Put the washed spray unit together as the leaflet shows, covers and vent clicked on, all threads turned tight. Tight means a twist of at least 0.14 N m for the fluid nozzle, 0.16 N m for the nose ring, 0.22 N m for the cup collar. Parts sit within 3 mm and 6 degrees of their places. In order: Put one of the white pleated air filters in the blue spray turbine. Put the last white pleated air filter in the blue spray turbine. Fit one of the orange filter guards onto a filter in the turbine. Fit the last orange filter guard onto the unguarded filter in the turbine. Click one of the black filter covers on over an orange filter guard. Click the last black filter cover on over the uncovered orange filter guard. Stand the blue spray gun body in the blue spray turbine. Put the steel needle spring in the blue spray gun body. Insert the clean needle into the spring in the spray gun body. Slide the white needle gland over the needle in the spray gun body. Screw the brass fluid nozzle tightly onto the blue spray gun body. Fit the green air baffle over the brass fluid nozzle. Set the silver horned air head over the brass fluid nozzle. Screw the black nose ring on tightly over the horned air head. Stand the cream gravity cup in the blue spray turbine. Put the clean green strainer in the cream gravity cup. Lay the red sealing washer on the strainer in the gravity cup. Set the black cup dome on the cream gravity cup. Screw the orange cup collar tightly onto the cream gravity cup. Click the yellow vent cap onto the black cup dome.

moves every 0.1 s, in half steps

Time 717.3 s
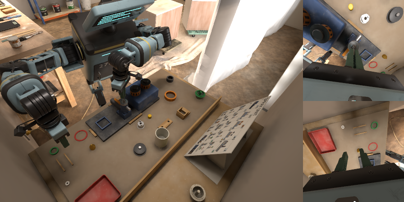C548 R424654332500600500427500568037e372617386 L473664403500600500469500405003e521611464

hold
hold
hold
L500512500
L500524500
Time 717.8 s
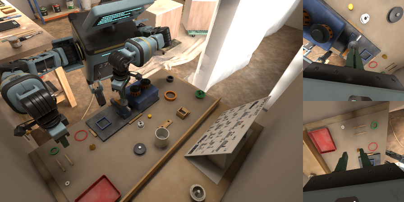C548 R424654332500600500427500568037e372617386 L473664403500600500469500405004e521611464

L500526500
L500520500
L500512500
hold
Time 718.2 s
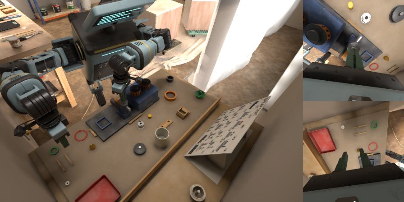C548 R424654332500600500427500568037e372617386 L473669403500600500469500405004e521613463

L500504500
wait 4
L500504500500500500516
hold
hold
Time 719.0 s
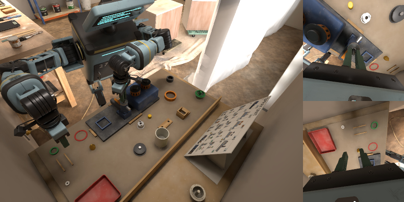C548 R424654332500600500427500568037e372617386 L473669403500600500469500405019e522613463

hold
hold
hold
R498518490 L514486501500496500500
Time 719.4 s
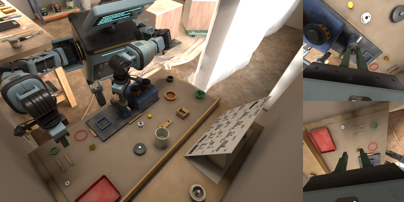C548 R424654332500600500427500568037e372617386 L473669403500600500469500405020e522614463

R496538480498500500500 L531472502500490500508
R495558470498500502500 L558470506500482500500e535480526
R491572463496500503500 L583476507500476500508e547480532
R490584459496500503500 L599478508500472500500
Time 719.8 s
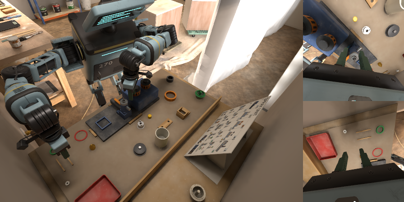C548 R422668325498600498427500568037e373621384 L488663404500600500484500401035e528610468

R492590457496500503500 L603480509500470500506
R492590455496500503500 L603480509500470500500
R490590455494500503500 L605478509500470500506
R490580459494500503500 L605478509500470500500e539490538
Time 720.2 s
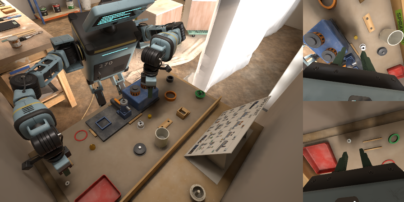C548 R420687316496600495427500568037e377630381 L510659407500600500506500400047e540609476

R492568465496500503500 L603478509500470500505
R495550474498500502500 L595480509500472500500
R497534484498500502500 L583484507500476500500
R498516490 L562488505500482498500
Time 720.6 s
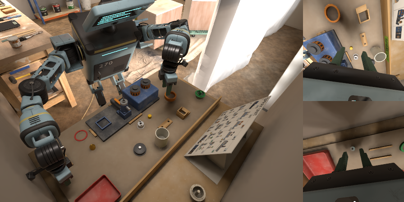C548 R419697311494600494427499568037e383636380 L530655408499600500526500403052e547608483

R499506496 L542492505500488498500
L521494502
L506498499500498500503
R500500500
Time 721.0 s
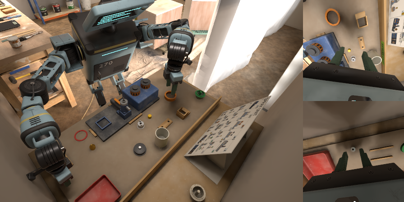C548 R419697311494600494427500568037e384636380 L534654409500600500530500404055e548609484

hold
hold
hold
R500518498
R501536496 L500500500
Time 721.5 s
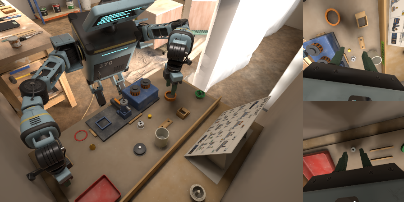C548 R419698310494600494427500568037e384637380 L534654409500600500529500404055e548609484

R501540496
R502530498
R500516500
R500504500
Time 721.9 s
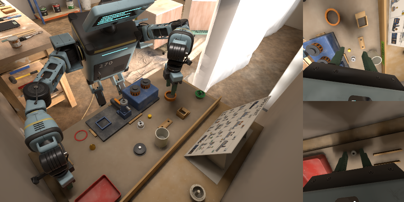C548 R419705310494600494427500568037e385640380 L534654409500600500529500404055e548609484

hold
R500500500500500500479
hold
hold
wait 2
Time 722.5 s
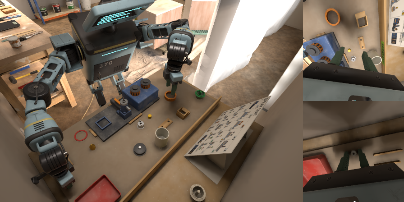C548 R419705310494600494427500568021e385640380 L534654409500600500529500404055e548609484

hold
hold
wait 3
R501484504
R506466509500498500500e487474504
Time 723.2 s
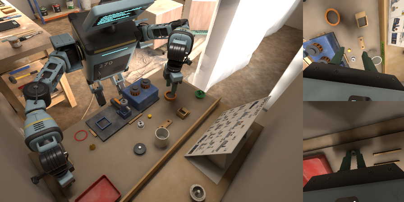C548 R419704310494600494427500568017e385640380 L534654409500600500529500404055e548609484

R515456526500488500500
R527456546500478500500
R536458565500470500500
R544460573500464500500
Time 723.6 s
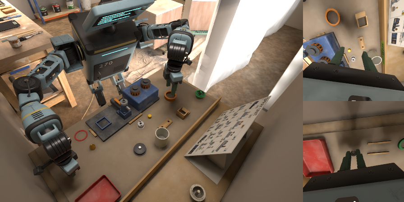C548 R425694319495600493418500557017e377633381 L534654409500600500529500404055e548609484

R547460579500462500500
R547460579500464500500
R547460581502464500500
R547462581502462500500e497474505
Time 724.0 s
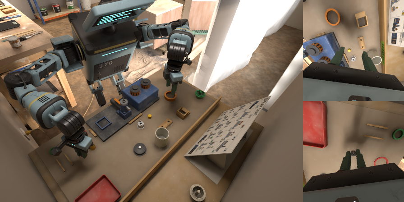C548 R435686336497600491405500532017e372628383 L534654409500600500529500404055e548609484

R547462579500462500500
R549460578500464500500
R547462581502464500500
R547462581502464502500
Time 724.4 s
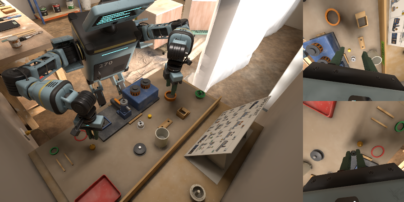C548 R445677354500600491400500504017e373623384 L534654409500600500529500404055e548608484

R547462579500464502500
R547462579500464500500e523472504
R547462579502464500500e529470505
R547460579502464500500e533474504
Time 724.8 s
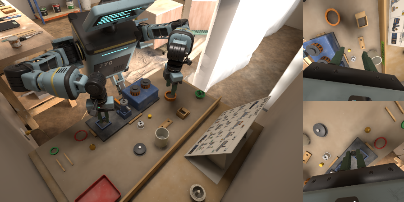C548 R456669371502600491403500477017e378618384 L534654409500600500529500404055e548609484

R547460579500462500500e540474505
R547462579500464500500e542474507
R547464581500466500500e546474508
R547468579500466500500e550476509
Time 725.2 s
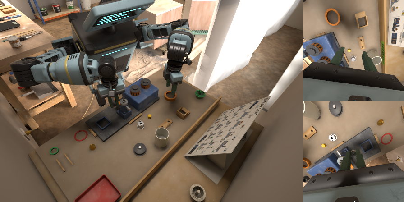C548 R466660388504600492412500452017e387612386 L534654409500600500529500404055e548609484

R539480568502468500500e544482508
R530494551502472500500
R521504535500480500500
R515514526500488500500
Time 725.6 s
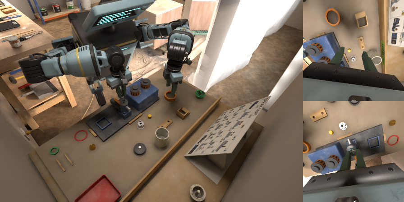C548 R473658400506600493424500435017e395609387 L534654409500600500529500404055e548609484

R509512515
hold
R502500500
hold
R500500500
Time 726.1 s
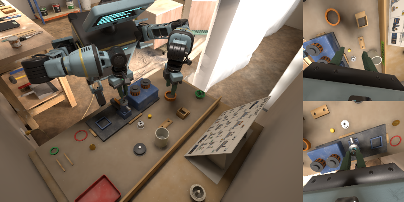C548 R474660402506600493425500433017e397610387 L534654409500600500529500404055e548609484

hold
hold
R497506505
R494512509
R493514507
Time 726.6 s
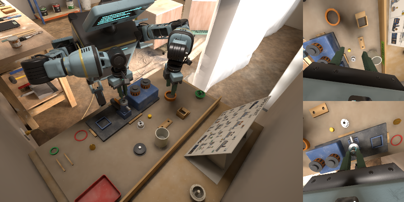C548 R473661403506600493425500433017e396610387 L534654409500600500529500404055e548609484

R496516503
R500522500
R502528500
R500530500
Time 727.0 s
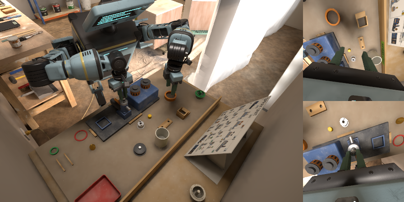C548 R473666403506600493425500433017e396613386 L534654409500600500529500404055e548609484

R500526500
R500516500
hold
hold
R500500500
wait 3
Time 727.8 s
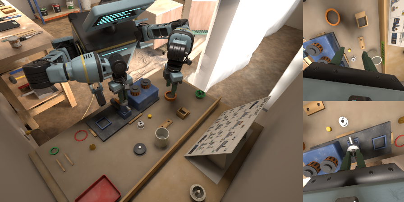C548 R473669403506600493425500433017e396614385 L534654409500600500529500404055e548609484

R500500500500500500516
hold
hold
hold
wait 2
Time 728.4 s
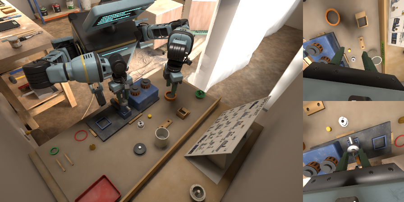C548 R473669403506600493425500433033e396614385 L534654409500600500529500404055e548609484

R497478496
R492456489502498502503e491478508
R478444469
R462450448502498502503
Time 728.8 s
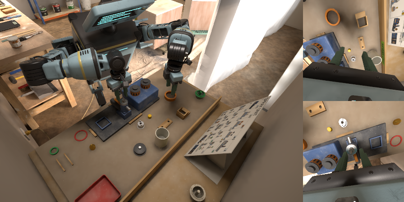C548 R471662400505600494426500433036e393611386 L534654409500600500529500404055e548609484

R448484428503496504500
R442524419503496504500
R442550417503496504500e441538490
R445560423503496504504e446536494
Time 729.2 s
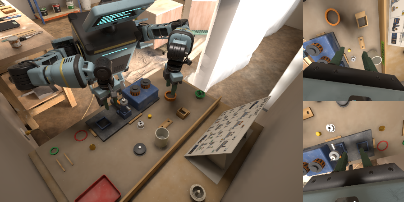C548 R459664384504600497428500431038e381617384 L534654409500600500529500404055e548609484

R447564424e450540495
R447564424500496502500e457538498
R447566424503496504500 Le498498500
R450562426503496504504
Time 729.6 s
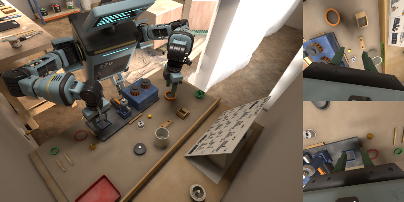C548 R448678367502600499430500429042e371625383 L534654409500600500529500404055e548609484

R453556431
R456554439500498502500
R467540453500498502500
R478526469
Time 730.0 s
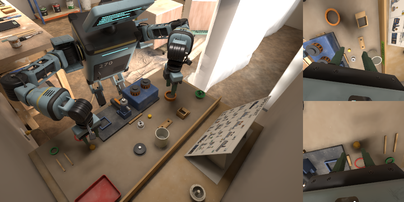C548 R438689354500600500431500427046e367631383 L534654409500600500529500404055e548608484

R491512485500498500500
R497504494
hold
hold
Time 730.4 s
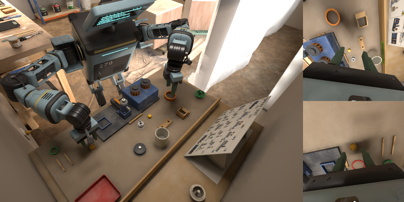C548 R437691352500600500432500427046e367632383 L534654409500600500529500404055e548608484

hold
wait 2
R500518502
R501536504
R498546502
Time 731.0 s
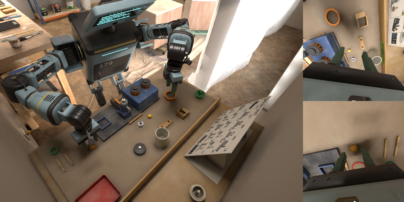C548 R437696353500600500432500427046e367633383 L534654409500600500529500404055e548608484

R500546500
R500542500
R500532500
R500516500
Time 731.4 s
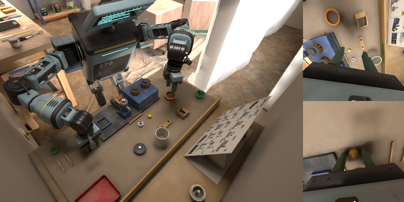C548 R437704353500600500432500427046e367637383 L534654409500600500529500404055e548608484

hold
R500500500
R500500500500500500470
hold
hold
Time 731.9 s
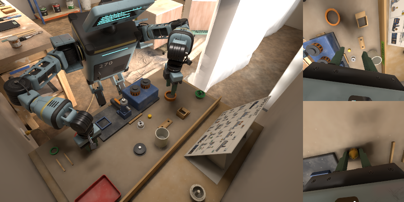C548 R437704353500600500432500427027e367637383 L534654409500600500529500404055e548608484

hold
hold
hold
R502482502
R505462507e498478502
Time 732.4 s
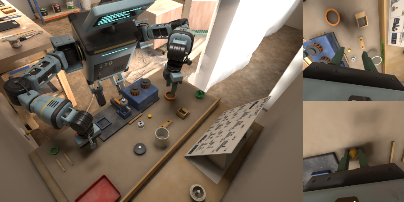C548 R437703353500600500432500427027e367637383 L534654409500600500529500404055e548608484

R516446523500492500500
R528440542500482500500
R541436556500478500500
R546434565500474500500
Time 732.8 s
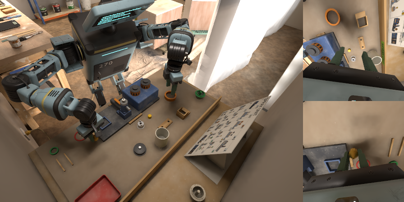C548 R443690361500600500440500420027e369631383 L534654409500600500529500404055e548608484

R547436567500474502500
R549434568500474502500
R549434568500474500500e539462501
R549436566500474500500e543456504
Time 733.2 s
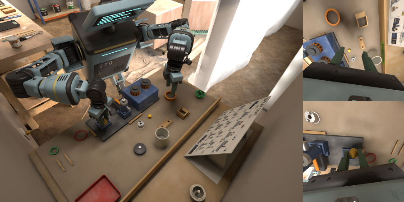C548 R453676375500600500457499410027e377624383 L534654409500600500529500404055e548608484

R549434568502474500500
R549436566502474500500
R548436564500474500500
R546442565500476500500
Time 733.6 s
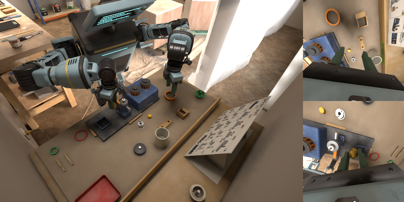C548 R464662390500600500476500403027e388616384 L534654409500600500529500404055e548608484

R544462565500476500500
R541488560500476500500e548484509
R532506543500482500500e536490508
R521512527502488500500
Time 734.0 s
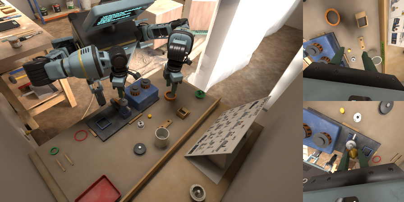C548 R473657402500600499492499400027e398612386 L534654409500600500529500404055e548608484

R511510514
R503504506500498500500
hold
R500500500
